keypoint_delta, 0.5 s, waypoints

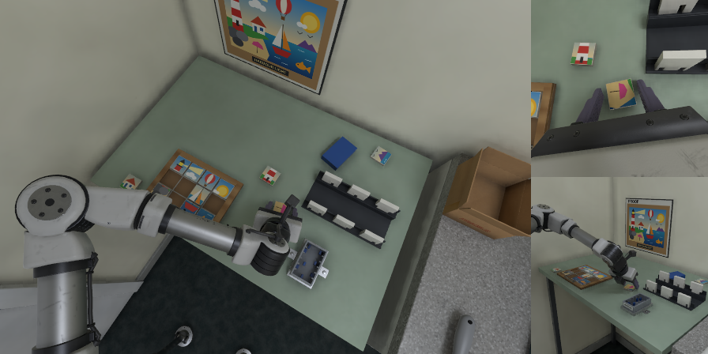R 39 689 171, 17 79 59, 96 0 -27, 60. Base. Camera 1561, -1 93 36, 100 1 0

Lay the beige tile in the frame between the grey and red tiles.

R500502500522501493476501506 B500500500
